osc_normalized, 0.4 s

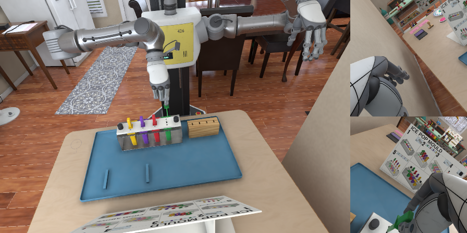R 572 -87 957, 1 0 -100, 100 0 1, 6, tips 16 34 134, 17 63 135, 7 49 68, -11 46 60. L 539 405 1086, 0 0 -100, -100 0 0, 104, tips 9 10 133, 25 -112 135, 7 -113 135, -11 -113 131. Base. Camera 1146 -94 1403, -73 5 -68, 12 99 -6

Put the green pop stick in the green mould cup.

[0.001, -0.028, -0.085, -0.007, 0.003, 0.011, 1.00, 0.000, 0.000, 0.000, 0.000, 0.000, 0.000, 0.000, 0.000, 0.000, 0.000, 0.000, 0.000, 0.000, 0.003, -0.001, 0.000, 0.000, 0.000, -1.00, 0.000, 0.000, 0.000, 0.000, 0.000, 0.000, 0.000, 0.000, 0.000, 0.000, 0.000, 0.000, 0.000, 0.000, 0.000]
